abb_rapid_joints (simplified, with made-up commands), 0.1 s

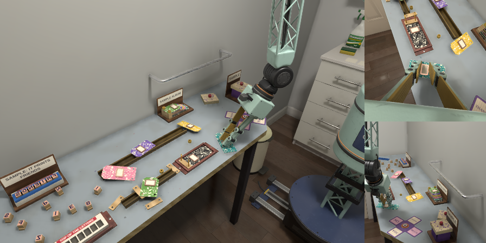R joints 45 49 137 -12 -37 -3, 537 -454 32, 43 -26 -86, -52 -85 0, 27. Torso joints 158. Camera 1249 4 726, -56 -58 -59, -72 69 1
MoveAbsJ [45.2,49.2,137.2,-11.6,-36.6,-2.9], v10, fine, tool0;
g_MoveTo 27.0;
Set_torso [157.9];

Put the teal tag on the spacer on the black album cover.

g_MoveTo 24.2;
